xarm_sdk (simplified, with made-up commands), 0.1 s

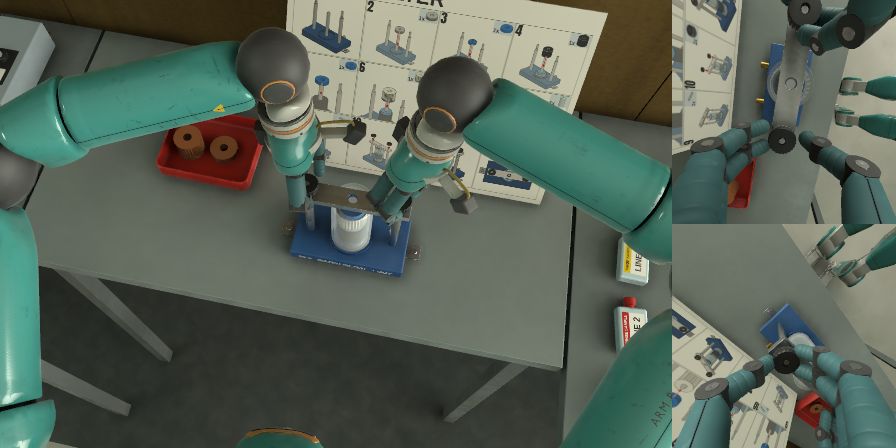R 491 -104 167, 1 12 -99, -72 69 7, 19, tips 0 -18 145, 12 19 146, -12 19 146. L 496 20 166, -2 -11 -99, -100 -4 2, 31, tips 0 25 145, 12 -24 147, -12 -23 146. Base. Camera 116 -65 905, 40 5 -91, 13 -99 0
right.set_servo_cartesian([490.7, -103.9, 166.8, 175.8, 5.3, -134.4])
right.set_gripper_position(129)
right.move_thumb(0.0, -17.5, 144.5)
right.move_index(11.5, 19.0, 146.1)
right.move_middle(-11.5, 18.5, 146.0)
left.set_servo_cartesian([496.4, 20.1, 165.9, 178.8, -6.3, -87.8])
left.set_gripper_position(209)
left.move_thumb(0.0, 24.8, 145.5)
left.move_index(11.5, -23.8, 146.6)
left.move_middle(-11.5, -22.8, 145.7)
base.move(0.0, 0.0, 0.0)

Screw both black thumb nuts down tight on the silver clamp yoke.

right.set_servo_cartesian([488.7, -104.1, 167.8, 173.5, 2.5, -162.6])
right.set_gripper_position(28)
right.move_thumb(0.0, 5.5, 133.5)
right.move_index(11.5, -1.1, 138.1)
right.move_middle(-11.5, -1.6, 138.0)
left.set_servo_cartesian([496.5, 20.0, 166.7, 176.0, -5.4, -59.5])
left.set_gripper_position(224)
left.move_thumb(0.0, 25.5, 145.4)
left.move_index(11.5, -24.4, 146.6)
left.move_middle(-11.5, -24.5, 146.5)
